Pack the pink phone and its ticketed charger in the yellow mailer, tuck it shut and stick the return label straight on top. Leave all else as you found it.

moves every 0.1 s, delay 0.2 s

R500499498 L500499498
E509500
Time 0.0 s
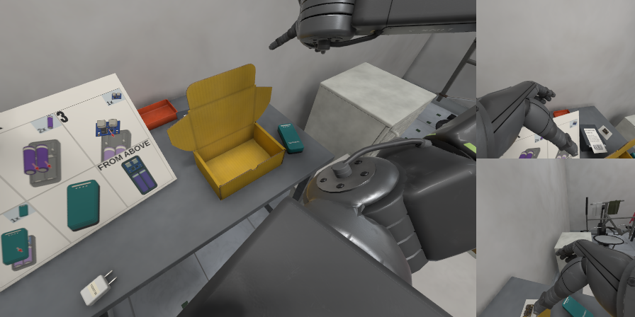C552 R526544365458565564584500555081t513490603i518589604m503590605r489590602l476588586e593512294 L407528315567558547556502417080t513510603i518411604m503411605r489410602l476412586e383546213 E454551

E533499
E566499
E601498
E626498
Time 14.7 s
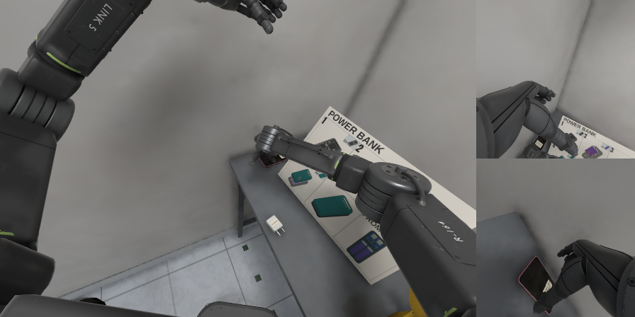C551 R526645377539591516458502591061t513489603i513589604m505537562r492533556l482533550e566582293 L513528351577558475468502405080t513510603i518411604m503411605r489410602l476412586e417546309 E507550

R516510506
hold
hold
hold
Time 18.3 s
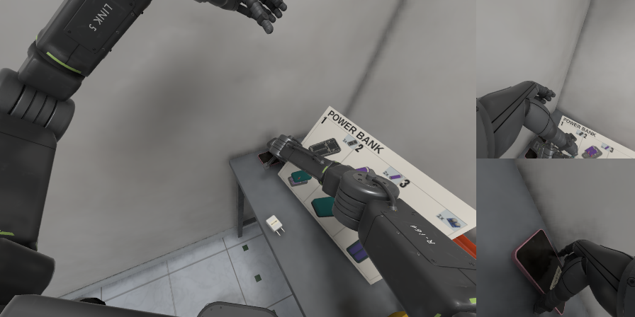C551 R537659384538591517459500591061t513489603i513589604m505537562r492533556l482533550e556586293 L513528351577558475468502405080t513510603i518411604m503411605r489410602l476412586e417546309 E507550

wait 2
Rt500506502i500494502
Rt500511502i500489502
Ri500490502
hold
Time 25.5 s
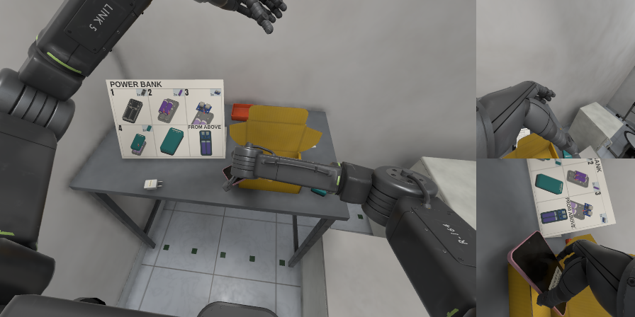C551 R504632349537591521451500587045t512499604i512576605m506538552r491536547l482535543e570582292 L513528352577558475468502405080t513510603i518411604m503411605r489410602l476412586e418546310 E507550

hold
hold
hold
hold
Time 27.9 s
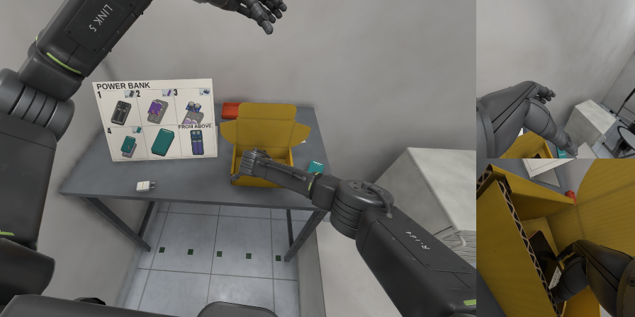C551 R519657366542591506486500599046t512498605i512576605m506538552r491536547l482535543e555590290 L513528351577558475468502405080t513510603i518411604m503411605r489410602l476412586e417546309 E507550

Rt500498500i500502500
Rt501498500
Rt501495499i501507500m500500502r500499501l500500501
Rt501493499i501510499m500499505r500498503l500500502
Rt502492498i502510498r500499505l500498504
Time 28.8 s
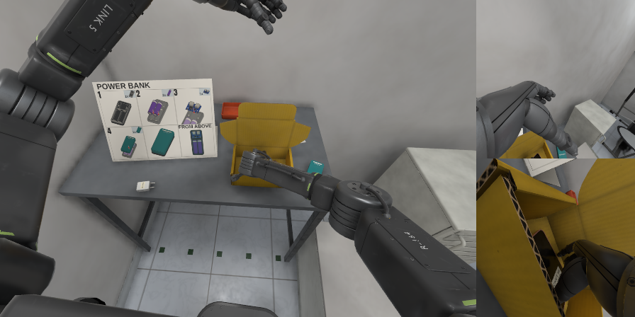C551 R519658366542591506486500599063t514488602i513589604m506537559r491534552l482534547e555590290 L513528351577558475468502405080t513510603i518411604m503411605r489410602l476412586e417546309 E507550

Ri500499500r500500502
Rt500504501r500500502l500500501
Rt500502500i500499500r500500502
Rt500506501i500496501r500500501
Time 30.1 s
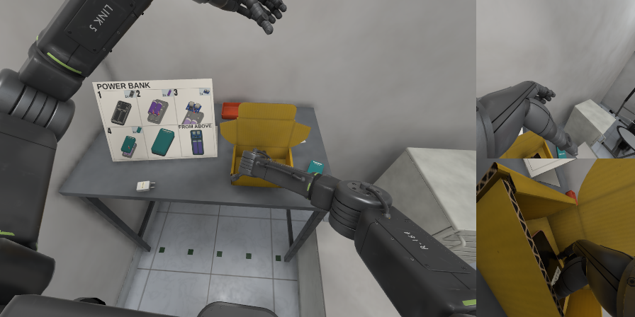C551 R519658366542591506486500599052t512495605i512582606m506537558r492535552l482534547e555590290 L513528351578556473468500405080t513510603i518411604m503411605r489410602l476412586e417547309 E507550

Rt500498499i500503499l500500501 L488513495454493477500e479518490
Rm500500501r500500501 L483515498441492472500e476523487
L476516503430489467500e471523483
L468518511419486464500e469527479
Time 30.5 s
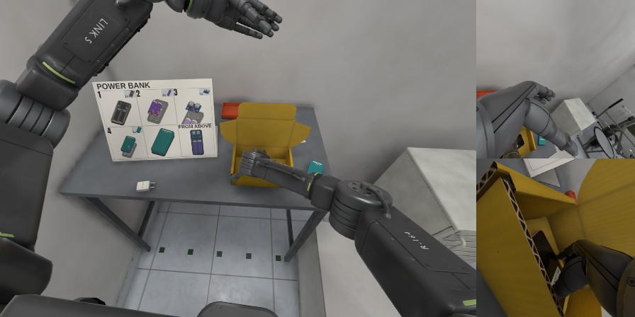C551 R519657366542591506486500599052t512495605i512582606m506536560r492534553l482533548e555590290 L511531350589526462470469410080t513510603i518411604m503410605r489410602l476412586e410552306 E507550

L459523520408484461500e466527474
L449531529399482459500e465526470
Rl500499501 L438543536392480456500e463523465
L428558541387478453500e463521461
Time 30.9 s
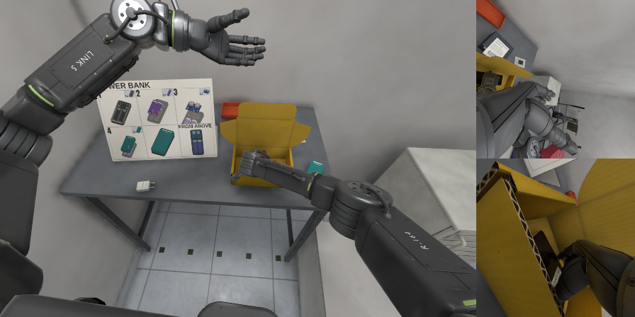C551 R519658366542591506486500599053t512493604i512582606m506536561r492534554l482533549e556590290 L500535354590458485456420460080t513510603i518411604m503410605r489410602l476412586e399561298 E507550

Rm500500501 L420574539384476450500e464517458
L414590532383474446500e466510457
L410602520385471443500
L410609504390467441500
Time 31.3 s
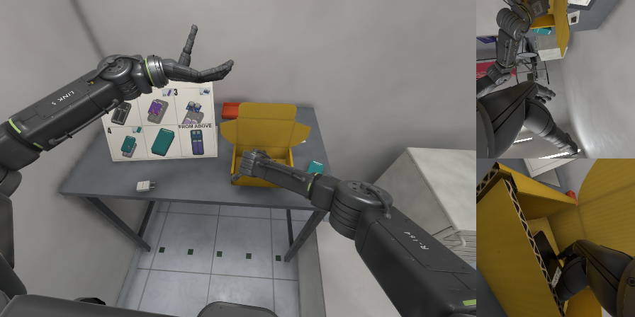C551 R519658366542591506486500599053t512493604i512582606m506536561r492534554l482532549e556590290 L475554371554457572417457536080t513510603i518411604m503410605r489410602l476412586e387566284 E507550

L413610486396462440500
L418606470404458442500
L425597457412456445500
L433585449422454449500
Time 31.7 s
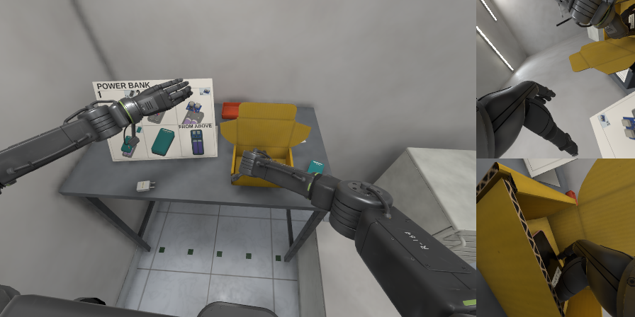C551 R519658366542591506486500599053t512493604i512582606m506536562r492534554l482532550e556590290 L444592373520547586414550493080t513510603i518411604m503410605r489410602l476412586e378566270 E507550

L442571445432454455500
L453558446442457462500
L463544451453462470500
L472532459463468477500
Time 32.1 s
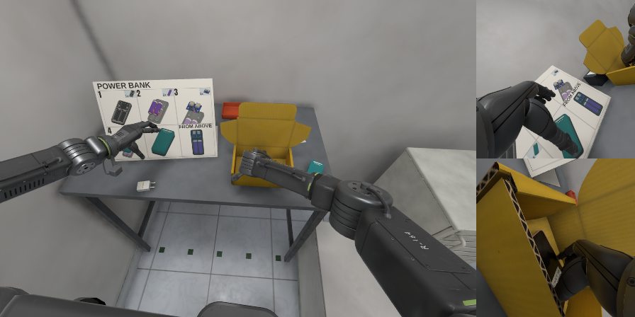C551 R519658366542591506486500599053t512493604i512582606m506536562r492534554l482532550e556590291 L422622356531589533471542414080t513510603i518411604m503410605r489410602l476412586e373560259 E507550

L481522468474476484500
L489513479484485490500
hold
hold
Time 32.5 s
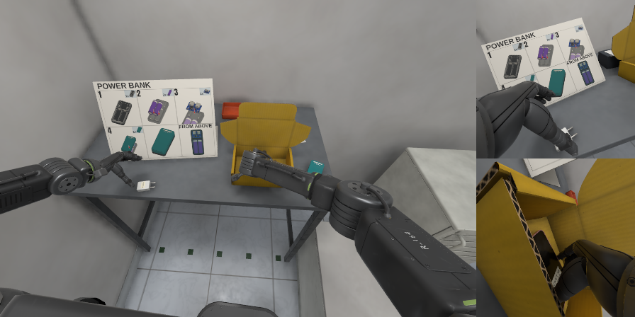C551 R519658366542591506486500599053t512493604i512582606m506536562r492534554l482532550e556590291 L413633342548587510511505401080t513510603i518411604m503410605r489410602l476412586e371557255 E507550

L501499498499499500500
hold
hold
hold
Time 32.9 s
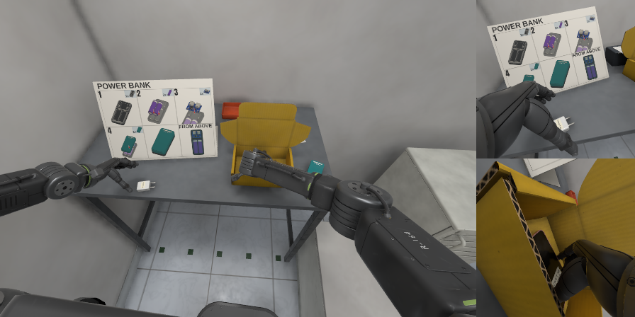C551 R519658366542591506486500599053t512493604i512582606m506536562r492534554l482532550e556590291 L412634340550586508515500401080t513510603i518411604m503410605r489410602l476412586e371556255 E507550

Lm500501500
Li498500500m500516499r500509501l500502501
Li497500500m500537488r500536496l502520506
Li496500500m501547468r502554473l505545497
Li497500500m502536463r502544457l506552473
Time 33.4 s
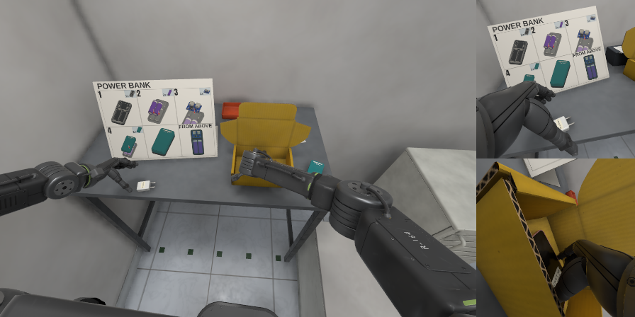C551 R519658366542591506486500599053t512493604i512582606m506536562r492534554l482532550e556590291 L412634340550586508516500401080t513510603i517411604m503420605r489416603l477414587e371556255 E507550

Lm501516473r502520462l504533460
Li499500500
Lm500501495l500500488
Li500501500m500500496r500500496l500500496
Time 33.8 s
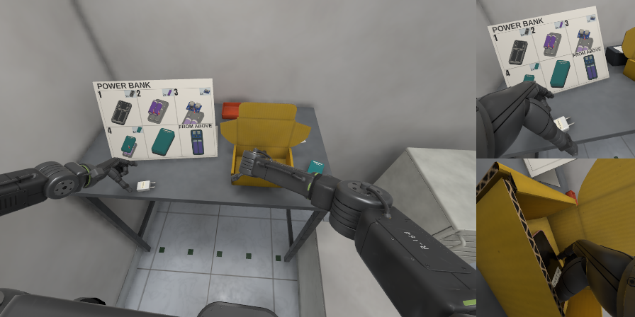C551 R519658366542591506486500599053t512493604i512582606m506536562r492534554l482532550e556590291 L412634340550586508516500401060t513511603i513411604m505463567r491467561l482468558e371556255 E507550

R501492499 L501502501t500499500l500500498
R501481498 L501506503t500490503i500510503m501500498r500500497l501500498
R502464499 L500510506t500498501i500506501l500499499
R502449499m500500501r500500501 L500512508t500494501i500505501
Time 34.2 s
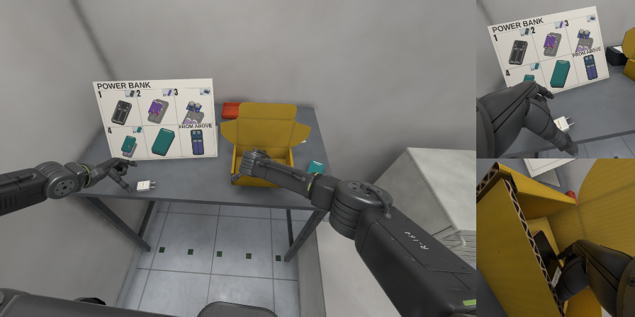C551 R519657366542591506486500599053t512493604i512582606m506536562r492534554l482532550e557590291 L412634341550586508516500401059t513510603i513413604m505463563r491467556l482468551e371557255 E507550

R507443497501498505500e533478506 L500512510
R515443492501496512500t500501501r500500501 L499511511i500499499
R526452487503495518500 L499514511t500493500i500503499
R535463483504495521500 L499519510t500493500
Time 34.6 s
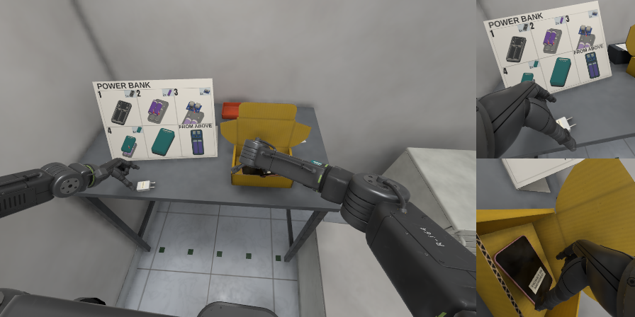C551 R520641366539592508485499599054t512493604i512582606m506536562r492534555l482532550e567584292 L412638343550586508515500401048t513504605i513422607m506464562r491467555l482467550e373561258 E507550

R540475481505496522500t500504501i501500500 L500527508t500495501i500503500m500500499r500500499l501500499
R542483479505497523500t501508501i501495501m500500498r500500499l501501499 L500534505t500503499i500494499m499500500r500499500l501500500
R543488479505498523500t500501500i500501499m499500500r500500501l501500500 L499531503t500501499i500499499
R544492478506498524500t501504501i500498500m500500499r500500499e555497454 L499520501t500502499i500499499m500500501r500500501
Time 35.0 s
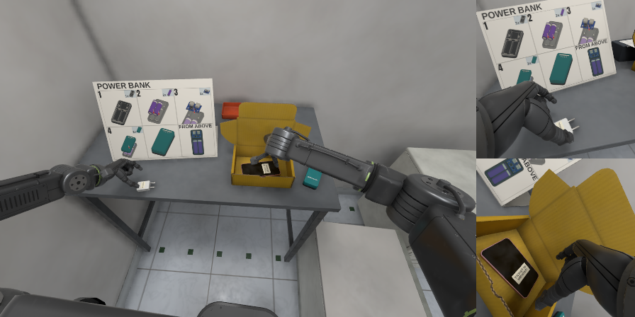C551 R530630361517598514480490598051t512496605i513581606m506536563r492534555l482532550e589582283 L411645347550586507515500401039t513497606i513425607m506464562r492466555l482467549e375567262 E507550

R544493478506500523500t500498499i499506498m500500501r500500501l500500501 Lt500499499i500502499
R545493477506501523500i500505499 Lt500498500i500502500
R545491477506502522500t500504500i500501500m500500499r500500499l500500499 L500500498500500501500t500484500i500515500m500500498r500500498l500500499
R546490477505503521500t500501499i500502498m500501500r499500500l500500501 Lt500499500i500502500m499500500r500500499l500501500
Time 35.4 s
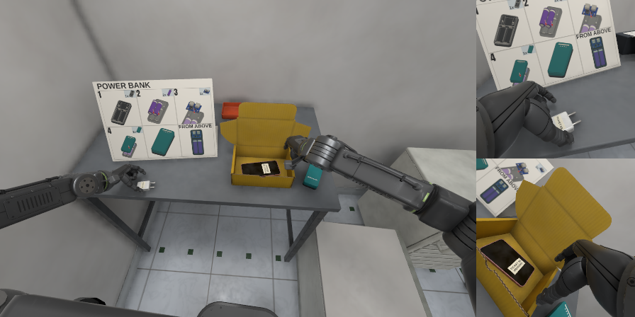C551 R542627355491598520483479596045t513499605i513577607m505536562r492534555l482533550e606581268 L411652348550586508515500401041t513498605i513424605m505464563r492466556l482467550e376570263 E507550

R543491479504503519500t500503500i500501499r499500500l500500501 Lt500494500i500506500m500500499
R539493482503504515500i500502498m500500501r500500501l500500501 Lt500506499i500494499m500500501r500500501l500500501
R528496487502503510500i500503499
R516499492i500503498
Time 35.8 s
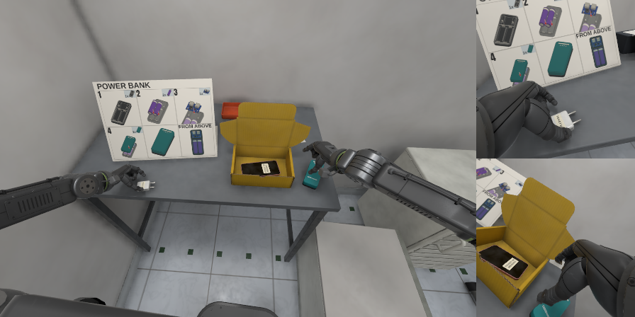C551 R556624348470592526492470595044t513501605i513577607m505537562r491534555l482533550e616578254 L411652348549587507515500401031t513491605i513431606m505464562r492466555l482468550e376570264 E507550

Ri500505499
R502500498500500501500t500503500i500503499m500500499r500500499l500500499
R501499499t500501499i500505498m499500500
Ri500501499
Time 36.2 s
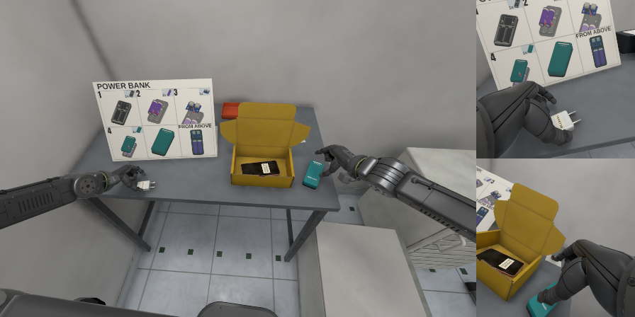C551 R561623346465589528496469595044t513502605i513579607m505537562r492534556l482533550e618576250 L411652348549587507515500401037t513495604i513427605m505464562r492466556l482467550e376570264 E507550

Rt500499500i500498499l501500500
Ri500496500r500500501
Rt500501500i500499500m501500500
Rt500508500i500495501m501500499r500500499l500500499
Rt500499500i500498500m501500500r500501500l500500501 L501498499
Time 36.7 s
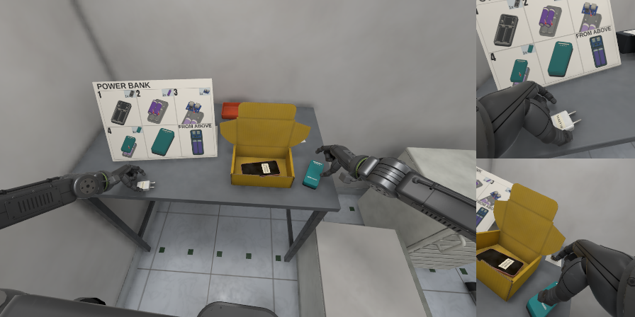C551 R561623346465589528496469595042t513503605i513578605m505537562r492534556l482533550e618576250 L411652348549587507515500401037t513495604i513427605m505464562r492466556l482467550e376570264 E507550

Rt500503500i500495500r500500499l499500500
Rt500496500i500501499r500500501l500500501
hold
hold
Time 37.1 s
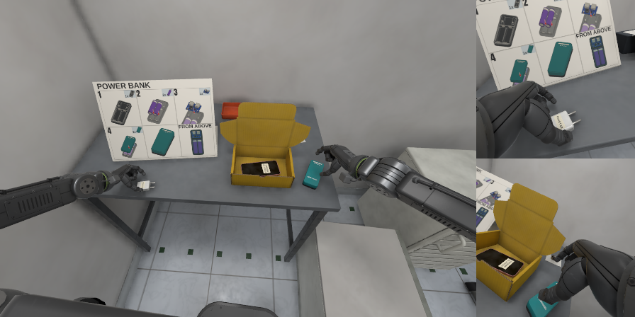C551 R561623346465589528496469595038t513505605i513575605m506537562r492534555l482533550e618576250 L411652348549587507515500401037t513495604i513427605m505464562r492466556l482467550e376570264 E507550

L500503498
L499508498
L499513498
L500515498
L500514498
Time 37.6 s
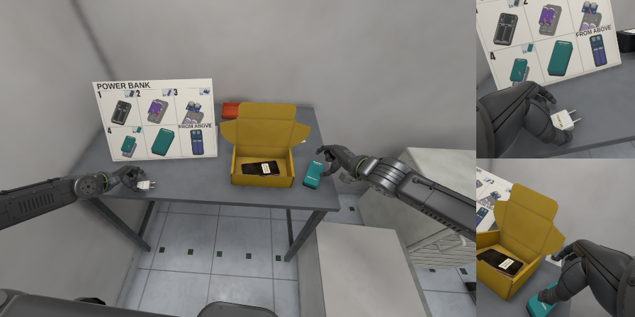C551 R561623346465589528496469595041t513503605i513576605m506537562r492534556l482533550e618576250 L411654348549587507515500401037t513495604i513427605m505464562r492466556l482467550e376572264 E507550

L500511498
hold
hold
hold
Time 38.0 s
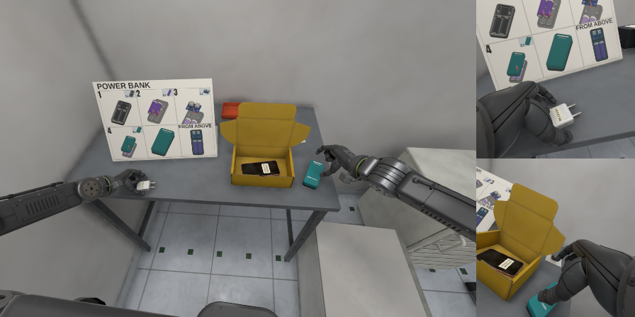C551 R561623346465589528496469595041t513503605i513576605m506537562r492534556l482533550e618576250 L411658347549587507515500401038t513496604i513427605m505464562r492466556l482467550e378575264 E507550

hold
Lt499493500i499507500
hold
hold
Lt499495500i500505500
